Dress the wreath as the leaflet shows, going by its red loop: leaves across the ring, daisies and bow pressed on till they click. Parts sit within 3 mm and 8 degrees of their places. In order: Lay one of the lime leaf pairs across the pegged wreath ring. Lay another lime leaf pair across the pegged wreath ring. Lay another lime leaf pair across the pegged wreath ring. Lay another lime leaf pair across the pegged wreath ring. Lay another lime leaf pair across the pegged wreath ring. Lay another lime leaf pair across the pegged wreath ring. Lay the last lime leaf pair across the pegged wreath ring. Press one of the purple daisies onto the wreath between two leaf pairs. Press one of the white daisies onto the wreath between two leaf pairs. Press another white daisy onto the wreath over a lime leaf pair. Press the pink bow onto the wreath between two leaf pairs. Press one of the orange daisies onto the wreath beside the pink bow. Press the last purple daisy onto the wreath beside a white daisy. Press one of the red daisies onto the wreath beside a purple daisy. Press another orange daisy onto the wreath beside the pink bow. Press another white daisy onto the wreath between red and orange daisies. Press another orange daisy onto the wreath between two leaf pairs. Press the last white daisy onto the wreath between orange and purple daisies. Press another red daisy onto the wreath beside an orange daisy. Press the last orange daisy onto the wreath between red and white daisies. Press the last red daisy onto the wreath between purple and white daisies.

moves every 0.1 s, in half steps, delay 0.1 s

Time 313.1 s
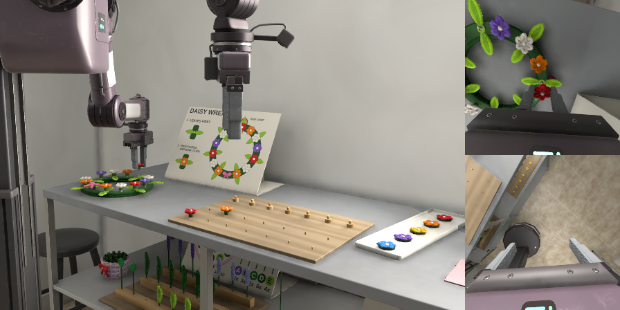C510 R500525451500600500509500400110e447426408 L413591687500600500552500585031e409531599

L486500506500498500500
L492500502
hold
hold
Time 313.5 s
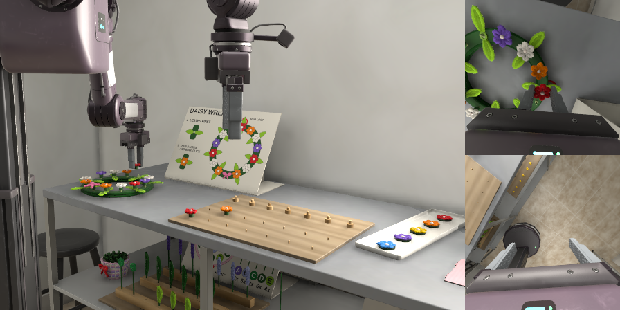C510 R500525451500600500509500400110e447426408 L412591688500600499551500586031e409530600

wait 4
L498498498
L498498496
hold
hold
hold
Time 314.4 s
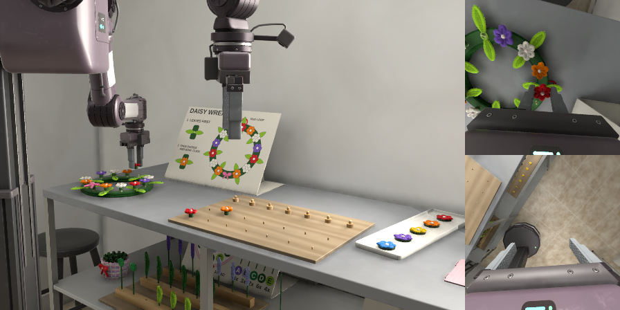C510 R500525451500600500509500400110e447426408 L412591688500600499551500586031e409531599

L504506496506506502500
L510512494510510504500
L510516492508508502500
L508516494504506502500
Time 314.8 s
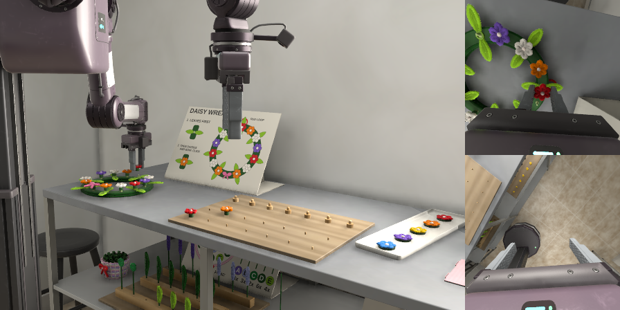C510 R500525451500600500509500400110e447426408 L413593687498600504555498583031e409531597

L504516498
L498512500
L498510500
L498512500
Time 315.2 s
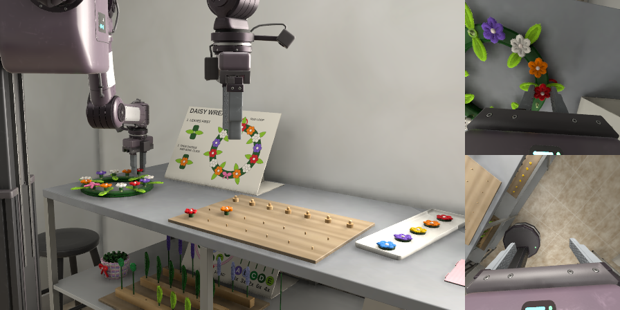C510 R500525451500600500509500400110e447426408 L414597687498600505557497582031e409531595

L498514500
L498512500
L500508498
hold
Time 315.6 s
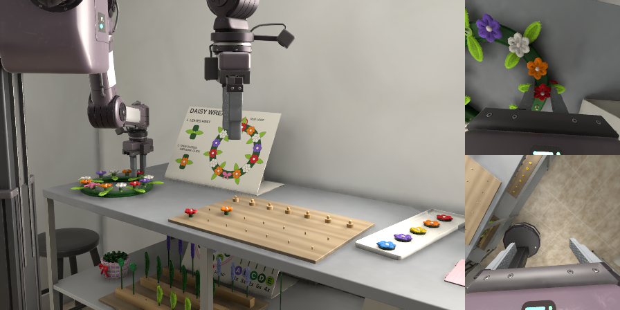C510 R500525451500600500509500400110e447426408 L414598687498600505557497582031e410531596

hold
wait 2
L498500498
L498494500
hold
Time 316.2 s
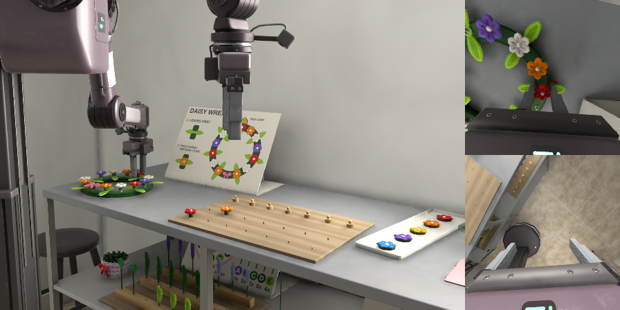C510 R500525451500600500509500400110e447426408 L414598687498600505557497582031e410531595

L498494500
L498496498500500500500
L498496498
hold
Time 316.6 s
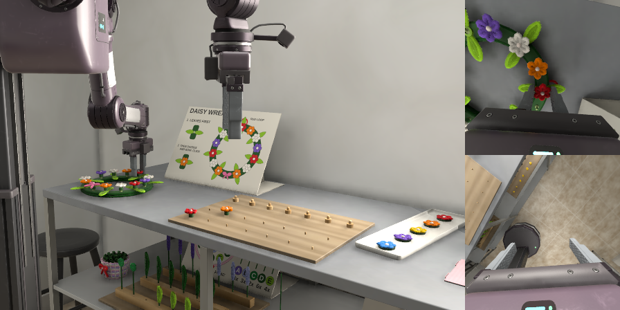C510 R500525451500600500509500400110e447426408 L414598687498600506557496582031e410531595

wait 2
L498502500
L498504500
L498504500
L498504498500500500514
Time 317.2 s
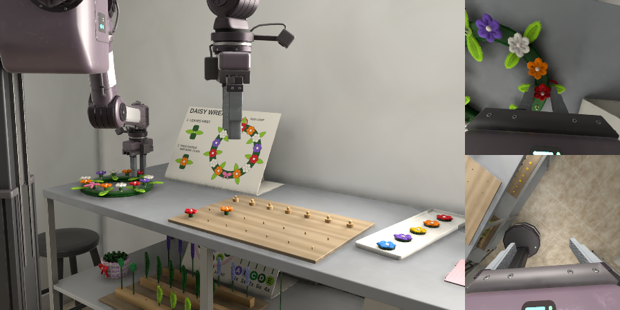C510 R500525451500600500509500400110e447426408 L414598687498600505557497582031e410531596

L498504498500500500510
hold
hold
L498496500
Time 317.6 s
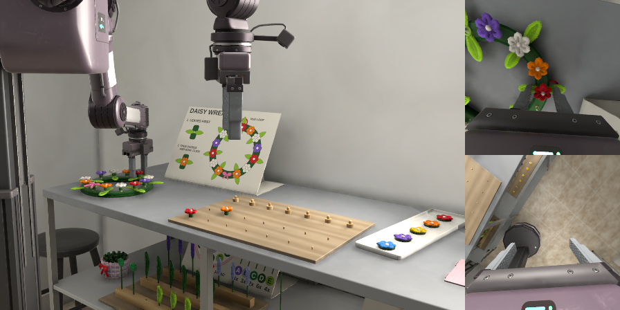C510 R500525451500600500509500400110e447426408 L414599687498600505557497582045e410531596

L498480498
L500466498
L502466494494500498500
L506474490490502496509
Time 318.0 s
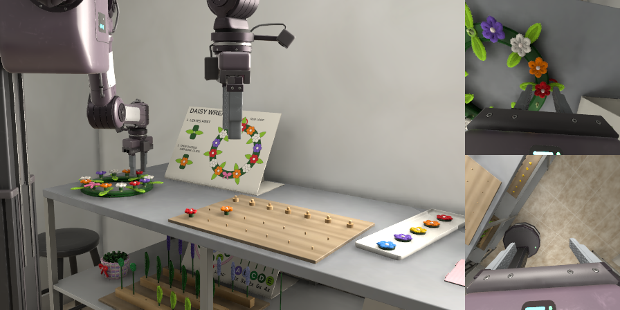C510 R500525451500600500509500400110e447426408 L414594686499600505557497582041e409531595

L517482481492506498500
L531492465496512500500
L552498444500518500500
L570498430500522500500
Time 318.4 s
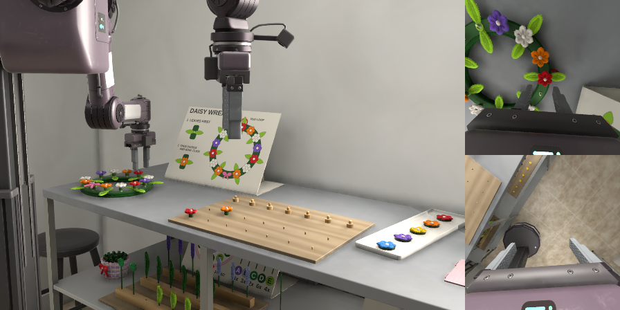C510 R500525451500600500509500400110e447426408 L420591681500600500562500578050e408532590

L578498428500524500500
L580500430500526498500
L582500434498526498500
L584500437498526500500
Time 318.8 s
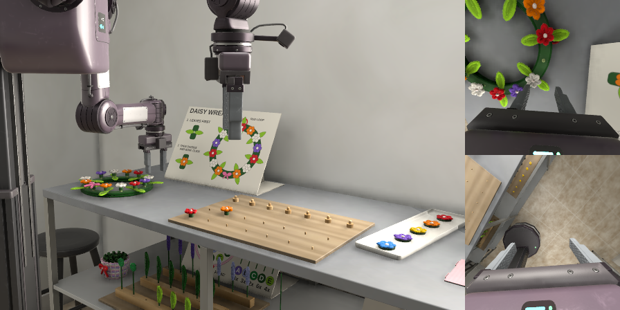C510 R500525451500600500509500400110e447426408 L435591666500600501574500567050e406533582

L584500437500524500500
L584500437500524498500
L584500435498526498500
L582500434498526500500
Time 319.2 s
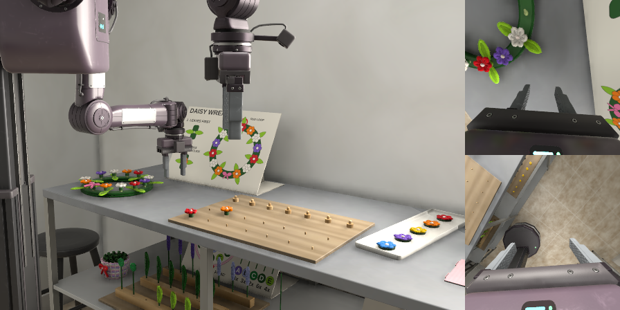C510 R500525451500600500509500400110e447426408 L456591650500600500587500549050e403533578

L580500432500524500500
L578498430500524500500
L574498426500526498500
L572498422500526498500
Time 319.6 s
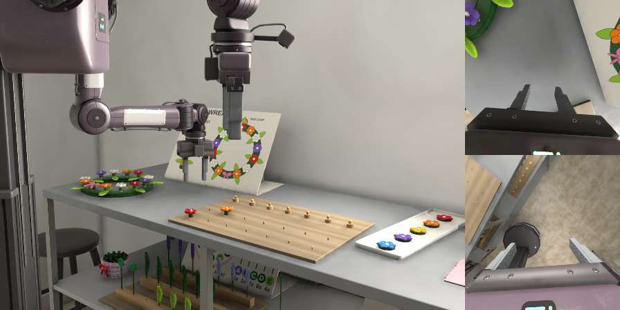C510 R500525451500600500509500400110e447426408 L474591635499600501595501532050e403533581

L567500418498524498500
L561500414498524500500
L553500410500526500500
L543498405500526498500
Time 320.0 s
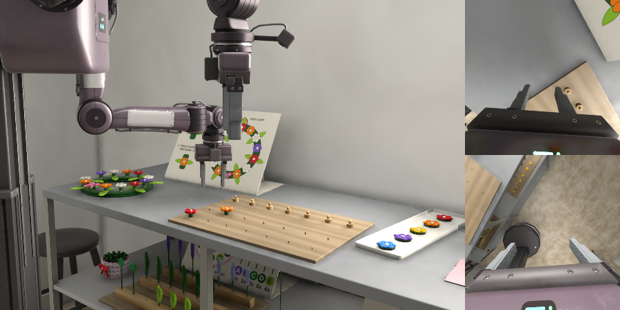C510 R500525451500600500509500400110e447426408 L488591616499600501599501513050e406533583

L535498401498524498500
L527498401498524500500
L517500414498522500500
L510500434498516500500
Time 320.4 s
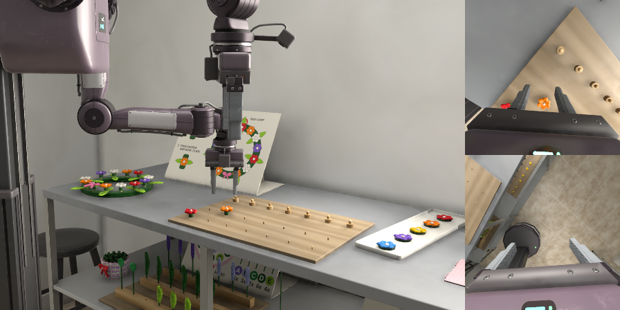C510 R500525451500600500509500400110e446426408 L496591594499600501600501494050e407533582

L503498456500510500500
L501498474500506498500
L498500490
L498500498498502500500
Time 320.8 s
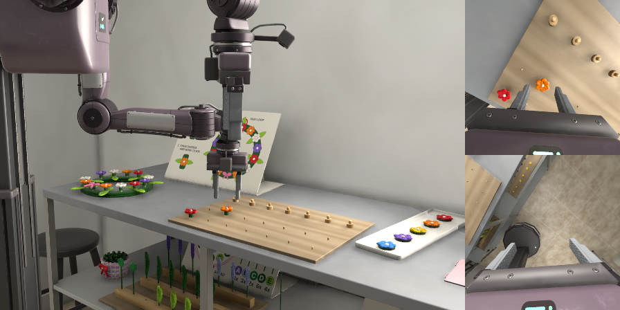C510 R500525451500600500509500400110e447426408 L497591585500600501599500487050e407533582

hold
hold
hold
hold
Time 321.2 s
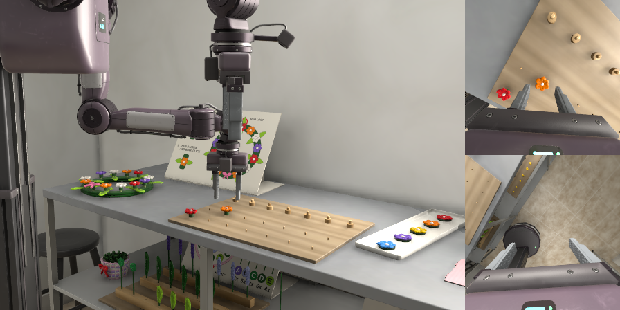C510 R500525451500600500509500400110e447426408 L497591585500600500599500486050e407533582

hold
L498498504
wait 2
L498500502
hold
L496502502
L496512500
L496522500
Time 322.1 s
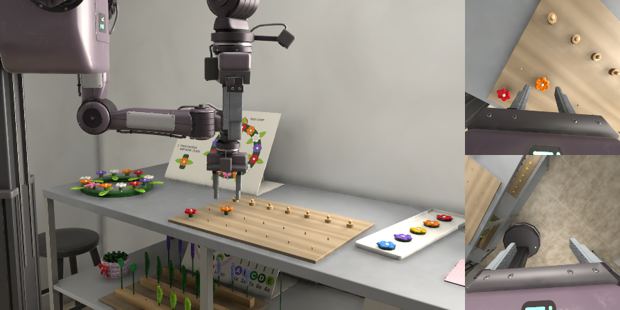C510 R500525451500600500509500400110e447426408 L497592585500600500599500487050e407533582

L498530500
L498534500
L498530502
L498522502e500500498
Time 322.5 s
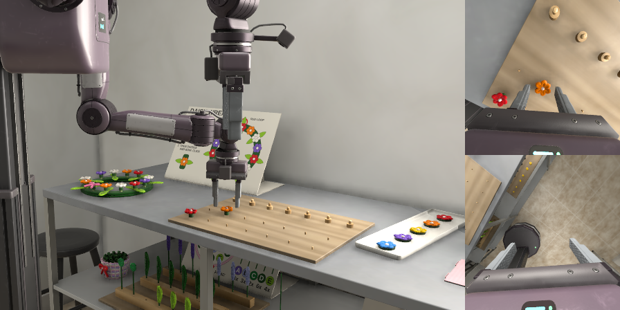C510 R500525451500600500509500400110e447426408 L496599585500600500599500486050e408533579

L498514502
L498506502
hold
hold
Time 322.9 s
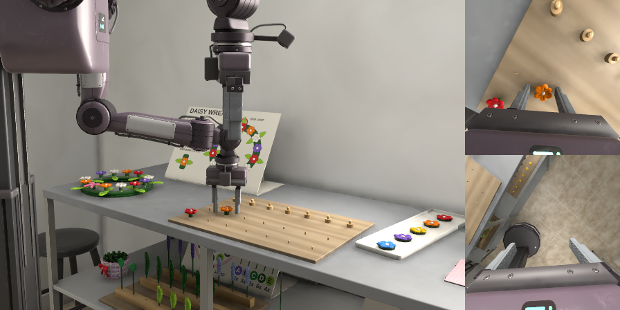C510 R500525451500600500509500400110e447426408 L496601585500600500599500486050e407533579

L498500502500500500477
hold
hold
hold
hold
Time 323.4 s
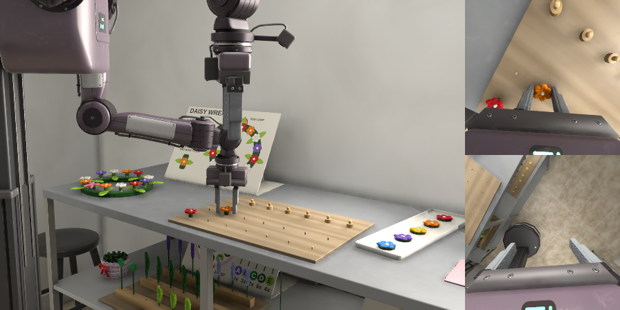C510 R500525451500600500509500400110e447426408 L496601585500600500599500486034e407533579

hold
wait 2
L498486500
L496474502
L496464504
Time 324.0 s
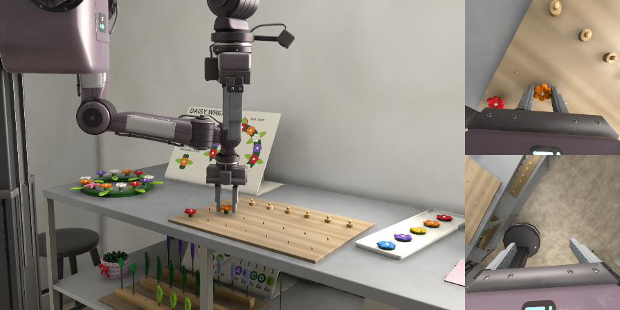C510 R500525451500600500509500400110e447426408 L496599585500600500599500487033e407533580

L492460510500498500500
L481466523500492500500
L469476541500486500500
L456488567500480500500
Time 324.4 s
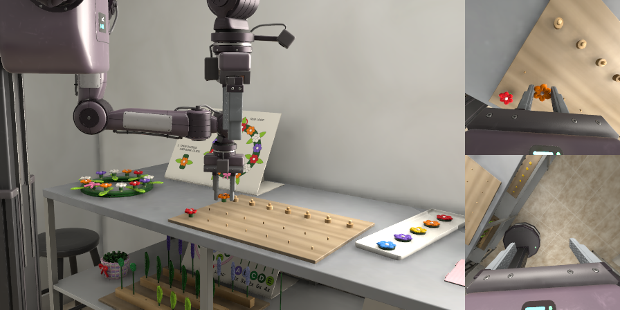C510 R500525451500600500509500400110e447426408 L493592590500600500600500492033e403533582

L445496588500474500500
L443500596500472500500
L447500598500470500500
L451500601500470500500
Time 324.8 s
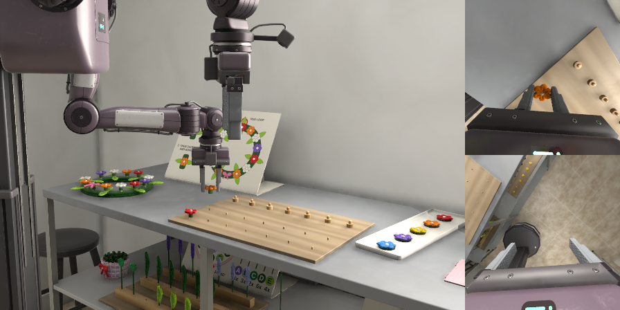C510 R500525451500600500509500400110e447426408 L481591610500600500599500513033e397532579

L453500601500472500500
L453500601502472500500
L451498601502470502500
L449498600500470500500
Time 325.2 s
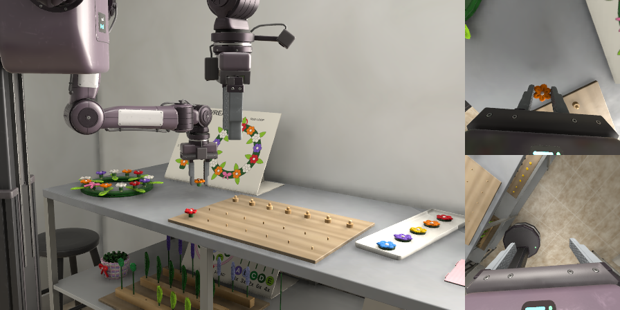C510 R500525451500600500509500400110e447426408 L472591630500600500595500532033e399532577

L447500600500472500500
L443500596502472500500
L437498592502472500500
L431498586500470500500
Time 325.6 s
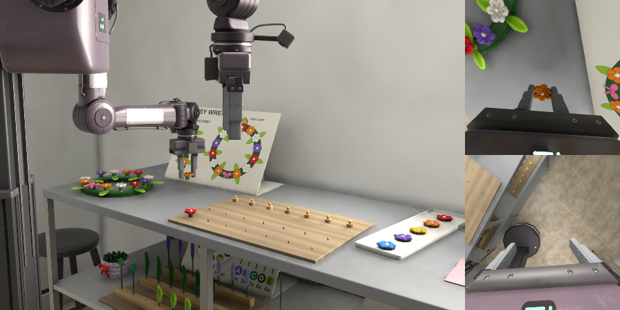C510 R500525451500600500509500400110e447426408 L459591654500600500584500554033e407533581

L425498582500470500500
L418498576502472500500
L412500565502472502500
L414500553500474502500
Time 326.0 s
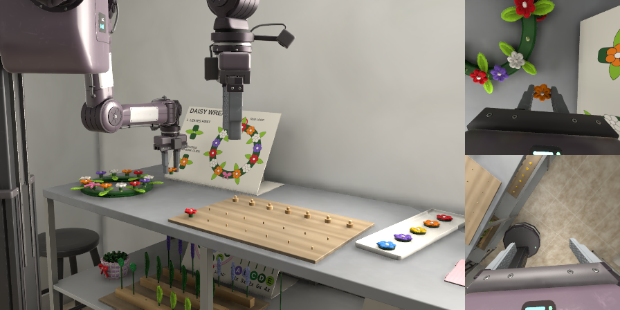C510 R500525451500600500509500400110e447426408 L444591669500600500572500570033e409533586

L419498542500476500500
L429498530500480500500
L439500520502484500500
L452500513502488500500
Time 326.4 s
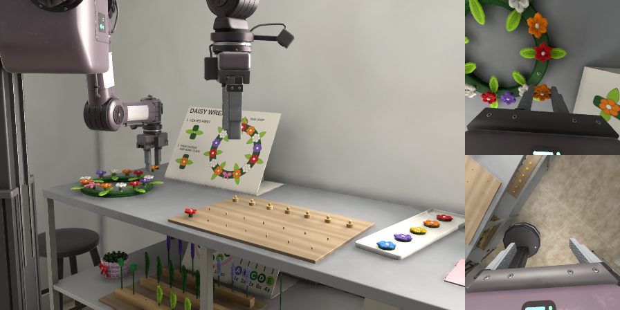C510 R500525451500600500509500400110e447426408 L428591678500600500559500581033e409532590

L464498509500490500500
L476498505500492502500
L484500504
hold
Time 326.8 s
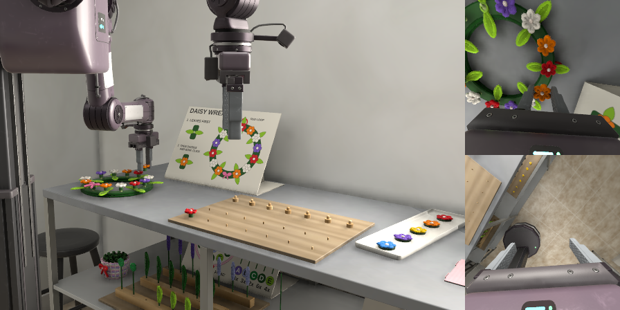C510 R500525451500600500509500400110e447426408 L421591679500600500553500585033e408532591

L496498500
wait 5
L498500498
hold
hold
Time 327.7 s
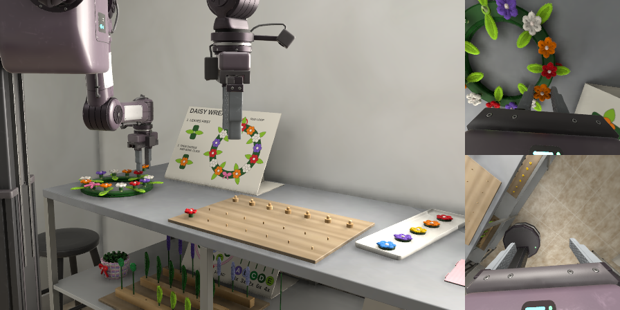C510 R500525451500600500509500400110e447426408 L420591679500600500553500585033e408532591

hold
L504506496
L510514494
L510518494
L508516496
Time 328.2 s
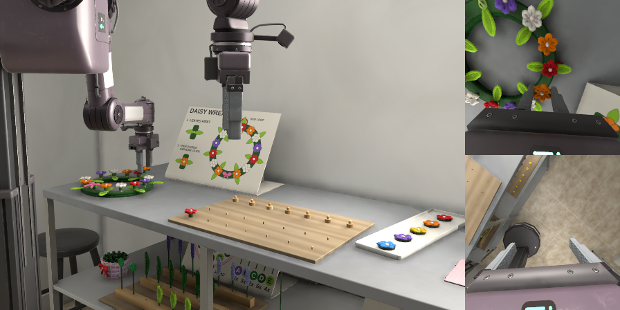C510 R500525451500600500509500400110e447426408 L422594678500600500553500585033e409532590

L504514498
L500512500
L498512500
L498512500
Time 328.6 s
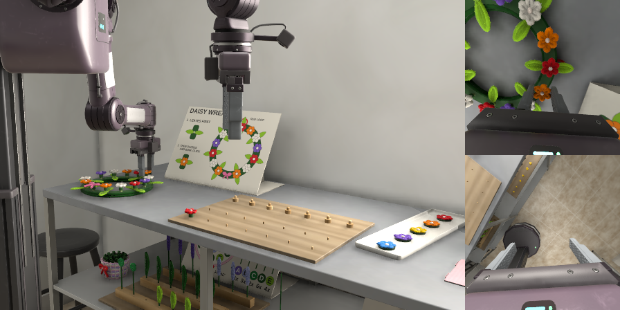C510 R500525451500600500509500400110e447426408 L423597678500600500553500585033e410532590

L498512500
L498512500
L498508500
hold
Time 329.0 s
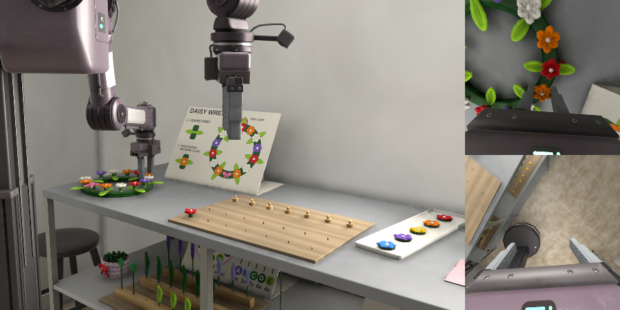C510 R500525451500600500509500400110e447426408 L423598678499600500553500585033e411532591

L498506500500498498500
hold
hold
L498500500
L498494500
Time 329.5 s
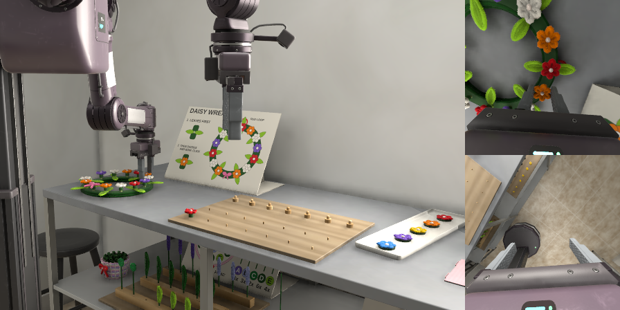C510 R500525451500600500509500400110e447426408 L423598678500600500553500585033e411532591

hold
L498496498
hold
hold
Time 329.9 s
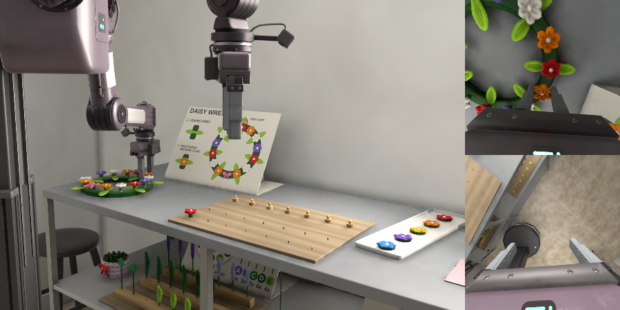C510 R500525451500600500509500400110e447426408 L423598678500600500552500585033e411532590

hold
L498500500502500504490
L498500500504500506500
L498506500
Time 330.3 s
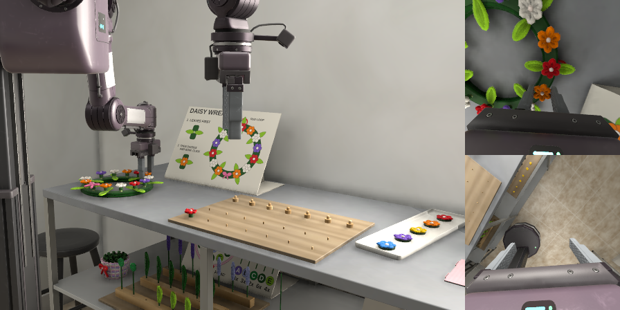C510 R500525451500600500509500400110e447426408 L423598678498600501552500585033e409532590

L500510500
L500508500
hold
hold
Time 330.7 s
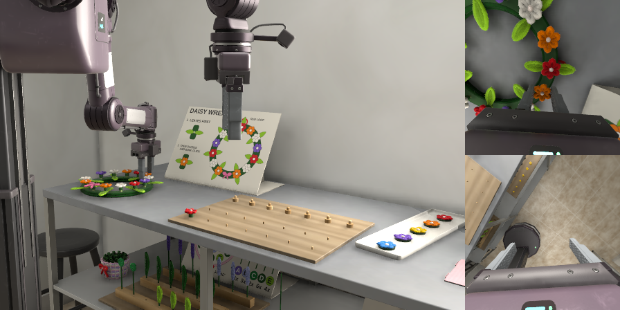C510 R500525451500600500509500400110e447426408 L423598678497600502552500585033e410532590

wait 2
L498500500
L498494500
hold
L498494500
hold
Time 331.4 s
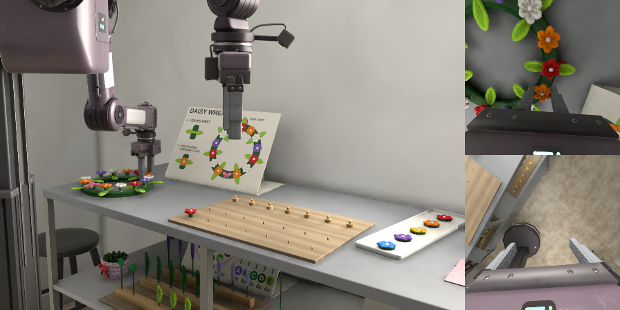C510 R500525451500600500509500400110e447426408 L423598678498600501552500585033e409532590

hold
hold
hold
L498502500
L498506500
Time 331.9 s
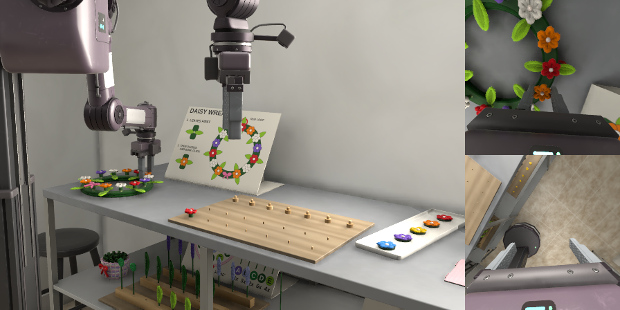C510 R500525451500600500509500400110e447426408 L423598678498600501552500585033e409532590

L498506500
L498504500504500500515
L498504500504500500510
hold
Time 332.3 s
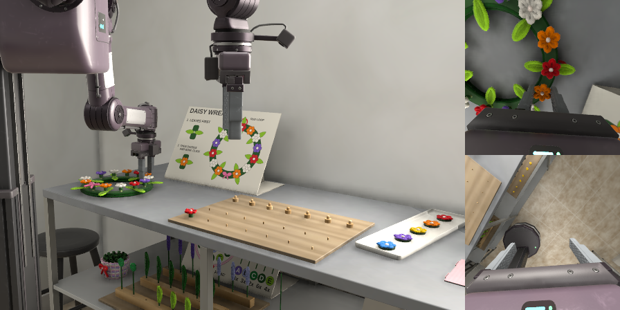C510 R500525451500600500509500400110e447426408 L423598678497600501552501585033e409532591

hold
hold
hold
L500496500500500498500
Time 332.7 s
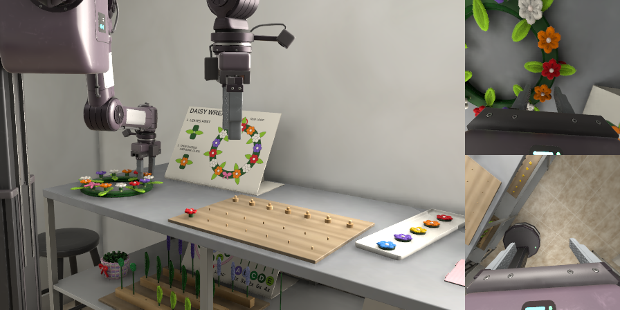C510 R500525451500600500509500400110e447426408 L422599678497600502552500585043e409532590

L500482498498500496500
L500468498496500494500
L502466496
L506470494500502498507
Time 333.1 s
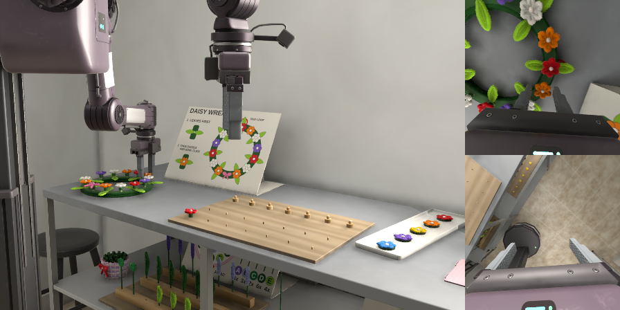C510 R500525451500600500509500400110e447426408 L423595678499600500552500585043e410532590

L521482481
L537490467
L558496448500502500500
L572498432
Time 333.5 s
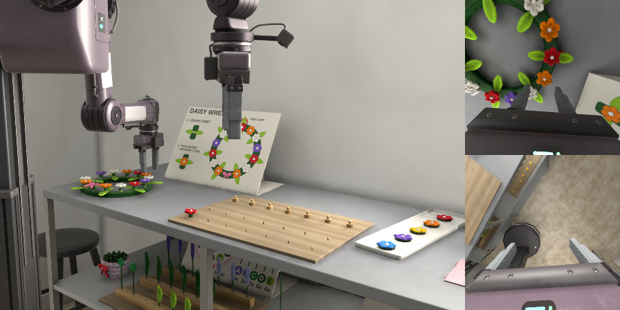C510 R500525451500600500509500400110e447426408 L429591672500600501553499585050e407533585

L576500422498502500500
L573500418498504500500
L567500414
L565500412500502500500
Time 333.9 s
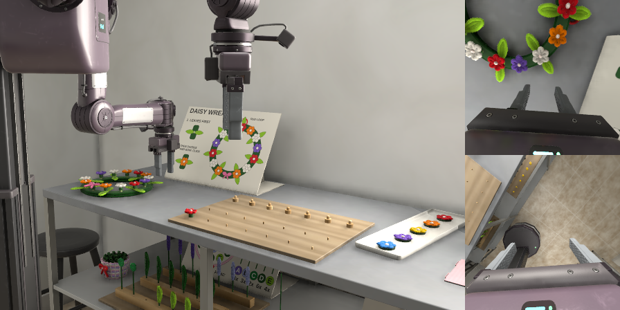C510 R500525451500600500509500400110e447426408 L444591657500600500555500584050e404533579

L561500410500504498500
L555500408
L551500404498502500500
L545500401498502500500
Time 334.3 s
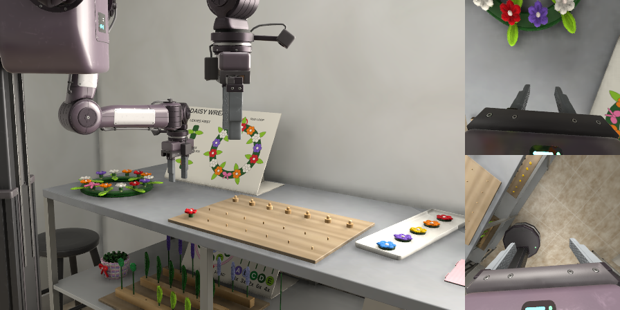C510 R500525451500600500509500400110e447426408 L459591634500600501557499582050e395531574

L539500399500504500500e466494501
L535500399500504500500
L529500397
L525500395498502498500
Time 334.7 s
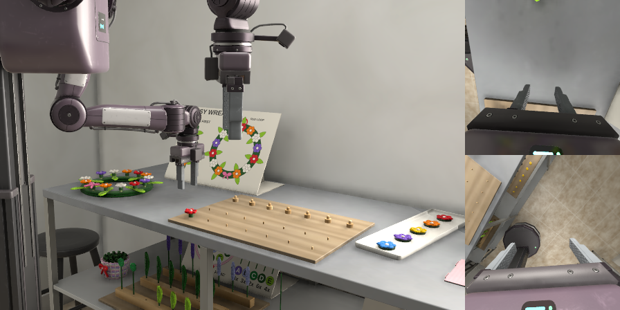C510 R500525451500600500509500400110e447426408 L467591611500600501558500581050e387530577

L521498395498504498500
L515498396498504500500
L507500412
L502500430498502500500
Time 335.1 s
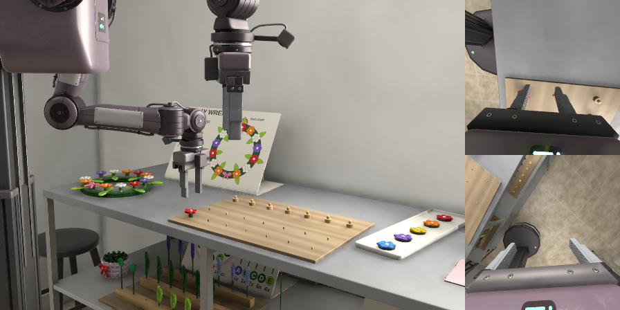C510 R500525451500600500509500400110e447426408 L471591591500600501560500580050e386530582

L501500454
L501500474
L498498488
hold
